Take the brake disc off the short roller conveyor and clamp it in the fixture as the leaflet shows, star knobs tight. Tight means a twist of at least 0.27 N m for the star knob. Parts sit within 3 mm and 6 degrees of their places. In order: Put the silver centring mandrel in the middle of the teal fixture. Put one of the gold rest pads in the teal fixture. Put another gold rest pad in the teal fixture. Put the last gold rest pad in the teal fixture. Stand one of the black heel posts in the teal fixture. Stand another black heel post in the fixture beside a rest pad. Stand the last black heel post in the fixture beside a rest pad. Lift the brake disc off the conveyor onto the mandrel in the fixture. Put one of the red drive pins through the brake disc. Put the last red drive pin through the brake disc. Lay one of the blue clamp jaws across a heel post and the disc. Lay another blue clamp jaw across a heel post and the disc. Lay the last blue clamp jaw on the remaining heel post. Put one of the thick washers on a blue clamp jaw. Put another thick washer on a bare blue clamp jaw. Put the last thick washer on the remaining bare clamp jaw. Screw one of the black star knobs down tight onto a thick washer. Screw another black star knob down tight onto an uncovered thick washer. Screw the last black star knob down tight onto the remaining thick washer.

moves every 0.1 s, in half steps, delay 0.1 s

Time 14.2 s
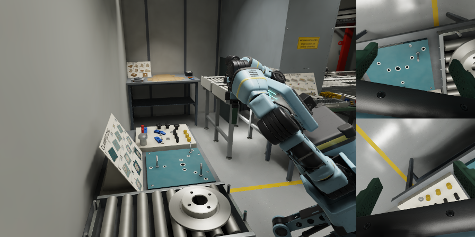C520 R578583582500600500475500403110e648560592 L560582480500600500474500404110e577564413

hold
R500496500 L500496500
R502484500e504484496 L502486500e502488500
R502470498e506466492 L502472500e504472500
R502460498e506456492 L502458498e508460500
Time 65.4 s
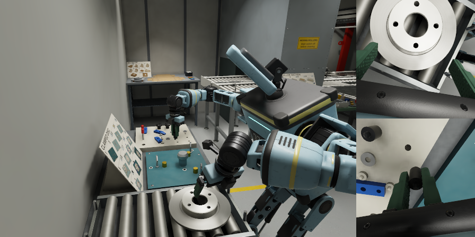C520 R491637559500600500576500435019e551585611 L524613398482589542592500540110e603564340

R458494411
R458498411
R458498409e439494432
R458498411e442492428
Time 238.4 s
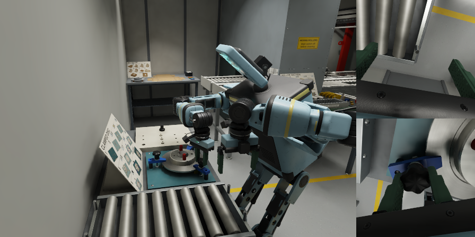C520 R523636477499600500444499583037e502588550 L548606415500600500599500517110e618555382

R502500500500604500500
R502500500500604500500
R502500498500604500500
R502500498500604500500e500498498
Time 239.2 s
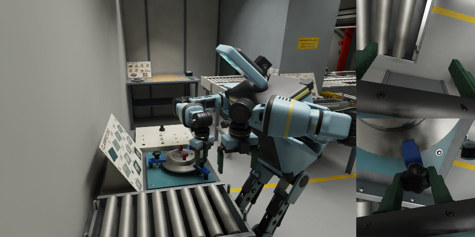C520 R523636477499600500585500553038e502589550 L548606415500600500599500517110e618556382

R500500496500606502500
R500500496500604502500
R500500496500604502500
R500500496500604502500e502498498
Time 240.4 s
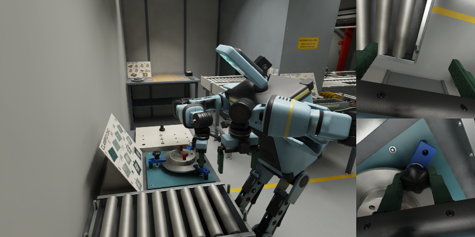C520 R524636477499600500472500404037e502591550 L548606415500600500599500517110e618556382

R498500500502598500500
R498500500502560500500
R498500500502520500500
hold
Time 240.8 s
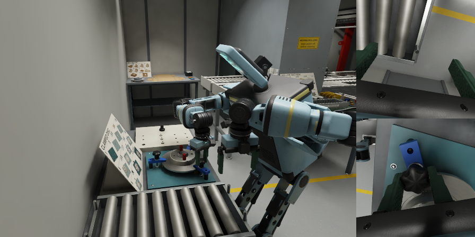C520 R524636477499600500419499441037e503592550 L548606415500600500599500517110e618556382

hold
R498500500502500500514
hold
hold
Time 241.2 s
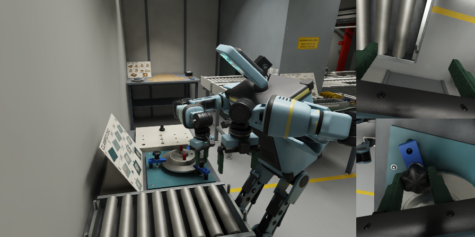C520 R523636477499600500418499443038e503592550 L548606415500600500599500517110e618555382

hold
R502500500500492500500
R502500500500458500500
R500500500500420500500e500492498
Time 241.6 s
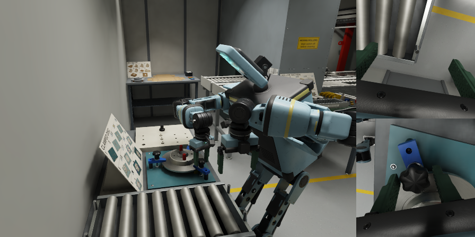C520 R523636477499600500419500441051e503592550 L548606415500600500599500517110e618555382

R500500500500404500500
R500500500500402500500
R500502500500402500500
R500500500500400500500e498494502
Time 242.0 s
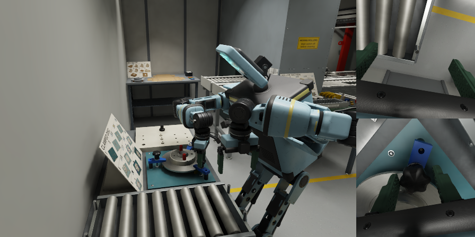C520 R523636477499600500474500404052e503591550 L548606415500600500599500517110e618556382

R500500500500400498500
R500500502502400500500
R498500500500402500500
R500500500500402500500e500492500
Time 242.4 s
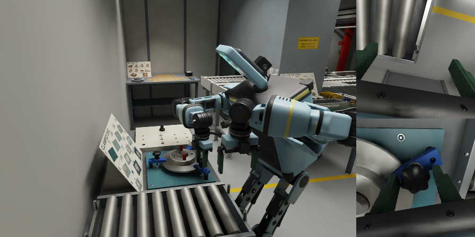C520 R523636477499600500556501417052e502590550 L548606415500600500599500517110e618556382

R500500500500402500500
R500498500500400500500
R500500500500402500500
R500500500500402500500e500494500
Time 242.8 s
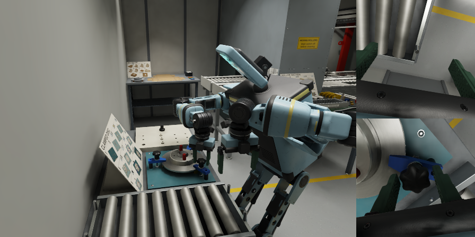C520 R523636477499600500595501470052e502589550 L548606415500600500599500517110e618556382

R500500500500400500500
R500500500500402500500
R500502500500400500500
R500500500500400500500e500494498
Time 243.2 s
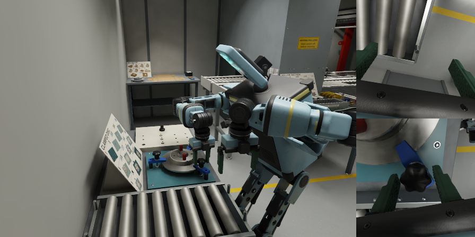C520 R523636477499600500586501552052e502589550 L548606415500600500599500517110e618556382

R500498500500402500500
R500500500500402500500
R500500500500402500500
R500500500500406500500e500494500
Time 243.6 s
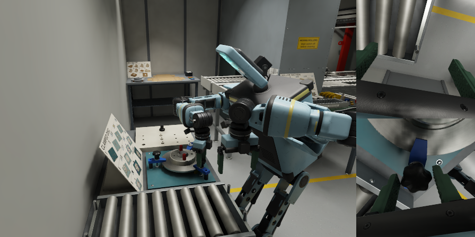C520 R523636477499600500536500593052e502588550 L548606415500600500599500517110e618556382

R500500500500442500500
hold
R500500500500498500500
R500500500
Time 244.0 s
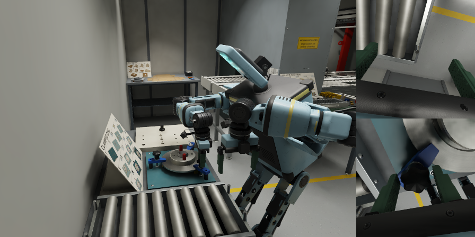C520 R523636477499600500491500600051e502588550 L548606415500600500599500517110e618556382

R500500500500500500473
hold
hold
hold
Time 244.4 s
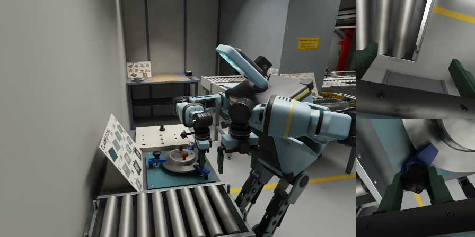C520 R523636477499600500491500600038e502588550 L548606415500600500599500517110e618556382

R500500498500508500500
R500500498500542500500
R500500498500580500500
R500500498500596500500
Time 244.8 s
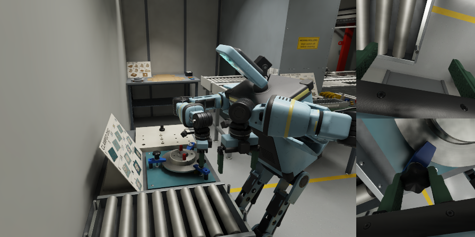C520 R523636477499600500514500599038e502588550 L548606415500600500599500517110e618556382

R500500498500600500500e500498500
R500500498500600500500
R500500498500600500500
R500500498500600502500
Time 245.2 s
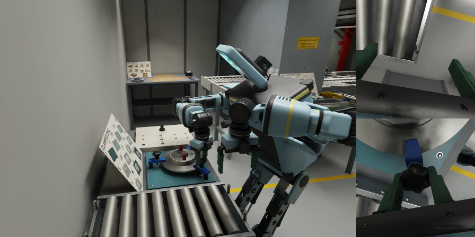C520 R523636477499600500578500563038e502588550 L548606415500600500599500517110e618556382

R500500498500598502500
R500500498500600500500e500498498
R500500498500600500500
R500500498500600502500
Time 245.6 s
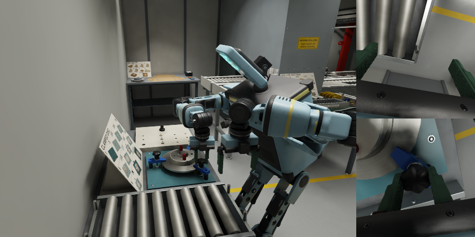C520 R523636477499600500600501493038e502589550 L548606415500600500599500517110e618556382

R500500498500602502500
R500500498500600500500e502498498
R500500498500598500500
R500500498500586500500
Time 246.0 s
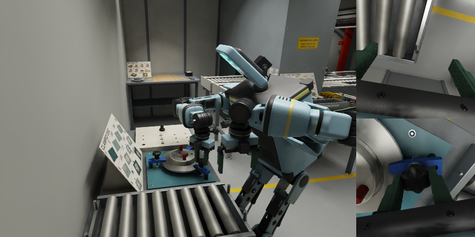C520 R523636477499600500567500426038e502590550 L548606415500600500599500517110e618556382

R500500498502572500500
R500500498502564500500
R500500498500558500500
R500500498500548502500e500496498
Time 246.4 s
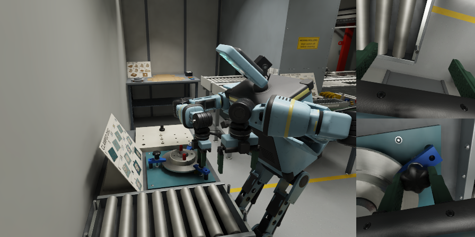C520 R523636477499600500521500402038e503591550 L548606415500600500599500517110e618555382

R500500498500540502500
R500500498500526500500
hold
hold
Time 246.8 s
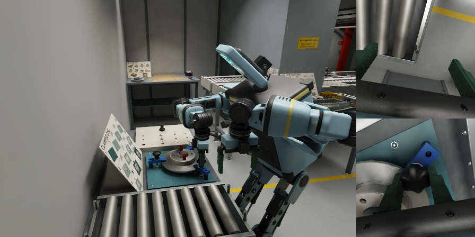C520 R523636477499600500499500400038e502590550 L548606415500600500599500517110e618555382

R500500498500504500519
hold
hold
hold
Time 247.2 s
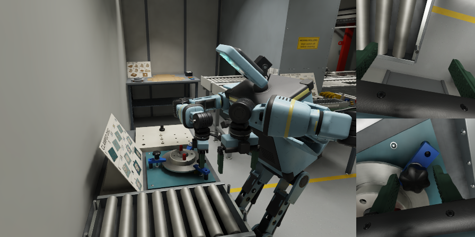C520 R523636477499600500498500400057e503590550 L548606415500600500599500517110e618555382

R500498502
R500480502
R500458504500500498486
R499440516500488494500
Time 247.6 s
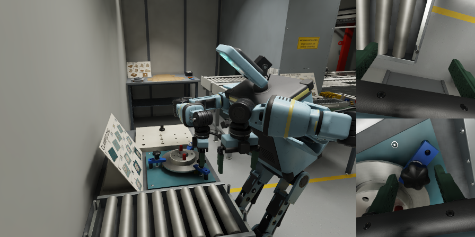C520 R523633477499600500498500400057e502590550 L548606415500600500599500517110e618556382

R491434532502476488500e491466530
R482448561503466482500e486460559
R473468587505460478500e485472583
R470484599505458478500e489478588
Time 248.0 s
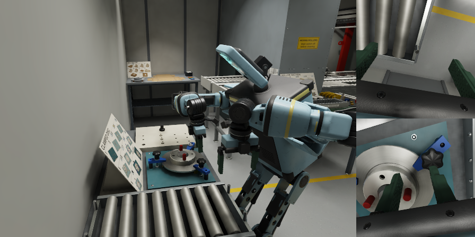C520 R521621487509600502518501402043e500582557 L548606415500600500599500517110e618556382

R468492603507456478500e493488588
R468498603509458480500e499482580
R468500603511458480500e507460574
R468498603513456481500e510454562
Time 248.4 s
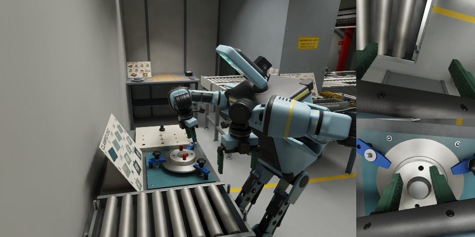C520 R514619510523596513548500413043e499578577 L548606415500600500599500517110e618556382

R464498605515456481500e514454560
R464500607517458483500e516456549
R464494603517458485500e520450543 Le500498500
R464502605519456485500e519456535
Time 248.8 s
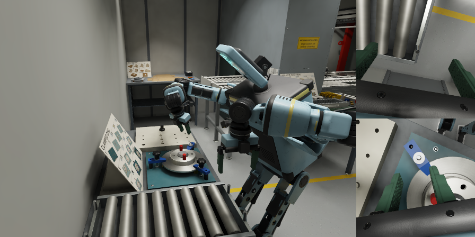C520 R505619536528589535577500436043e503566593 L548606415500600500599500517110e618556382

R460500604520458489500e521456533
R458504604520458491500e521462531
R456508604522456491500e517480533
R456512602522456493500e511502534
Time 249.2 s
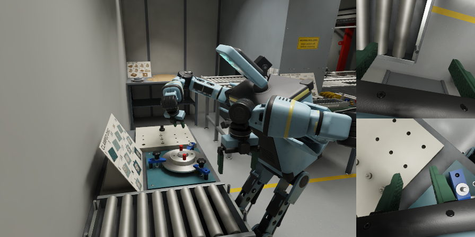C520 R498619557522582553592500461043e507559598 L548606415500600500599500517110e618556382

R454518600524456495500e509514538
R452522598524456499500e511514538
R452528594522456499500e513514540
R449530592522456501500e516516541
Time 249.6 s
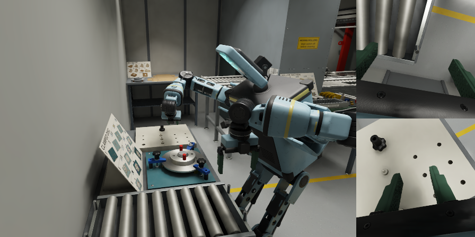C520 R488624579505570571600500492043e510561607 L548606415500600500599500517110e618556382

R447534590524456503500e516530545
R449538584522456505500e518534545
R451540578520458507500
R458534566516464507500e524534547
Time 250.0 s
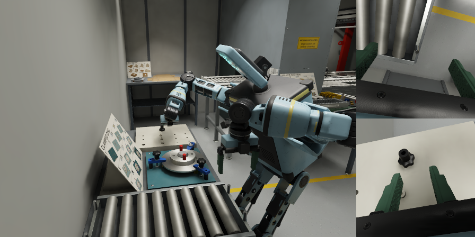C520 R477631598480558579597500524043e513566618 L548606415500600500599500517110e618556382

R466528553514470507500e524546547
R475520537508482506500e519536535
R483512523502492504500e513520520
R490506510e506510510
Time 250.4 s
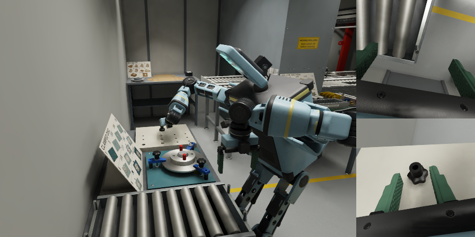C520 R471637609465550579591500541043e518574627 L548606415500600500599500517110e618556382

hold
hold
hold
R496512510e504514506 Le498500500
R491522520e511526516
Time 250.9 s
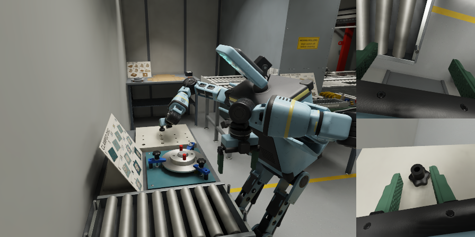C520 R470637610463549579591501541043e520576629 L548606415500600500599500517110e618556382

R489528526e511526516
R489528524e511524514
R491520518e506520508
R494512512e504514504
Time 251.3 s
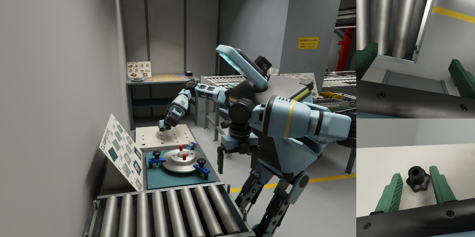C520 R468643615464549579591501541043e521581631 L548606415500600500599500517110e618556382

R496510508e506512508
R498504504e502508502
R500502502e502506502
R500500500500500500468e500502500
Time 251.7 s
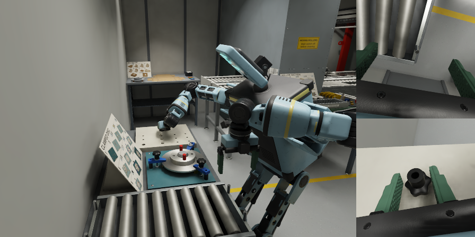C520 R467645617464549579591501541043e522583632 L548606415500600500599500517110e618556382

hold
hold
hold
hold
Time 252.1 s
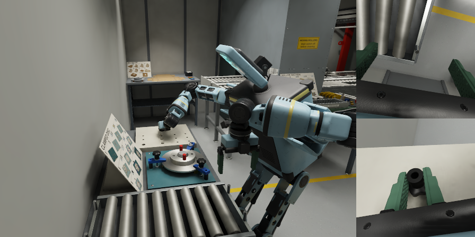C520 R467645617464549579591501541024e522583632 L548606415500600500599500517110e618556382

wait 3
R500488500496500498500
R500478500490500494500
R500480500480500491500
R502488500471500487500
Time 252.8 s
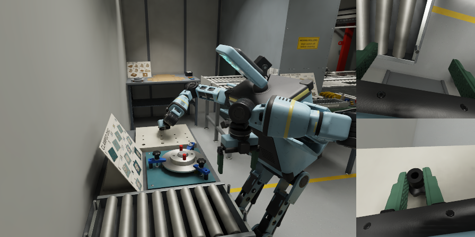C520 R467643617465553577591501541023e524583634 L548606415500600500599500517110e618556382

R502490502469500485500
R502490502469500485500
R504490502467500487500
R504492504467500485500
